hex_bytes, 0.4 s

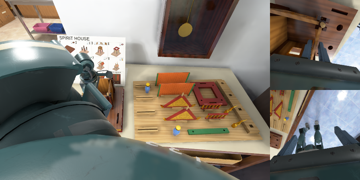R 375 176 29, 0 100 0, 66 0 -75, 110. L -192 503 396, 0 100 1, 3 1 -100, 20. Base. Head 49 49. Camera 630, 0 75 66, 100 0 0

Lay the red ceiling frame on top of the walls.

8008008008008008000008557816678058057C673D800800800800800
